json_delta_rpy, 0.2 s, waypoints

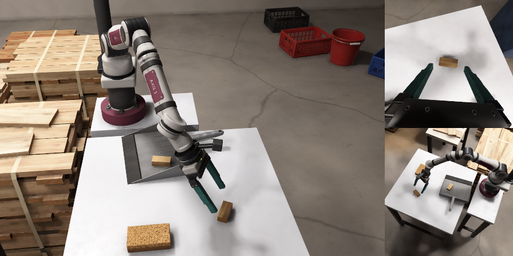R 278 -525 66, 46 -20 -86, -39 -92 0, 80. Camera 140 -1194 801, 8 80 -60, 99 -10 0

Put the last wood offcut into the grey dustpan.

{"arm": {"position": {"x": 23.1, "y": -9.3, "z": -45.9}}}
